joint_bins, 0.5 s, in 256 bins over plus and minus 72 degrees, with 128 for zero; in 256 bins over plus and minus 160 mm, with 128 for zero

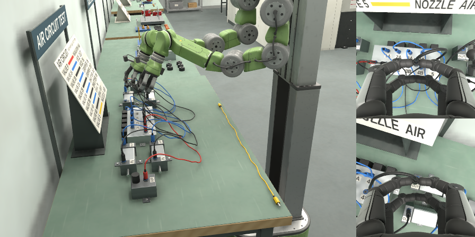R joints -7 -3 67 43 27 -92 106, 663 -133 124, 49 6 -87, 28 -96 10, 7, tips 20 -11 130, 18 12 130, -18 3 131, -18 -6 131. L joints -27 -3 65 52 15 -109 152, 605 22 151, 49 13 -86, 8 -99 -10, 7, tips 19 12 130, 18 -11 130, -18 -5 129, -18 5 129. Torso joints 764. Base. Camera 611 1466 709, -10 -89 -44, -99 13 -4

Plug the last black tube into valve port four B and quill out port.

132 135 120 124 128 144 129 0 127 127 129 128 129 130 128 129 130 128 127 130 126 125 119 131 116 148 135 0 128 129 130 128 127 130 128 126 130 128 130 130 125 128 128 128
